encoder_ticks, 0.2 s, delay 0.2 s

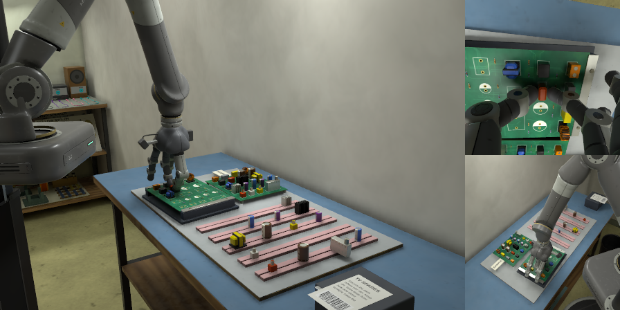R joints -35 30 11 131 -9 21 -84, 324 295 867, -5 6 -100, -60 80 8, 12, tips 0 -18 175, 30 95 176, 0 17 178, -30 97 176. Torso joints 800. Base. Camera 580 -985 1301, -6 96 -27, 100 5 -3
1649,2393,2173,3540,1942,2291,1092,12,0,-18,175,30,95,176,0,17,178,-30,97,176,800,0,0,2048

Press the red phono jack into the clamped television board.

1708,2349,2180,3556,1950,2322,1069,17,0,-21,175,30,113,166,0,19,178,-30,114,165,800,0,0,2048
